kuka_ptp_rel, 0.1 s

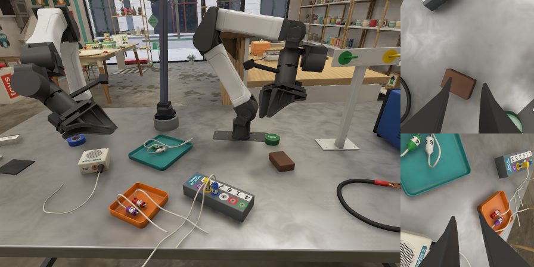R joints 24 -3 121 37 53 59, 290 -52 933, 7 70 -71, 41 63 66, 27. L joints -80 -32 132 83 58 33, 183 363 941, 51 -14 -85, -80 -45 -41, 36. Camera 787 292 1188, -87 -17 -46, -17 98 -4

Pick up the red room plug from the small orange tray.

R: PTP_REL {A1 2.42, A2 5.22, A3 -7.11, A4 1.50, A5 2.85, A6 -8.23}
L: PTP_REL {A1 2.80, A2 -2.36, A3 1.28, A4 -1.39, A5 1.02, A6 -0.25}
